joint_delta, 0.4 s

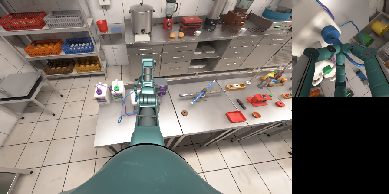R joints 0 56 48 -3 -103 -126, 599 69 222, -34 49 -80, -47 65 60, 5, tips 0 -9 152, 10 5 152, -10 6 152. Torso joints 742. Base. Camera 104 2 829, 61 1 -79, 2 -100 0

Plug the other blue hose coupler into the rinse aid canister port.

R499506443500548503495t500504498i493496497m507496497 B500500500
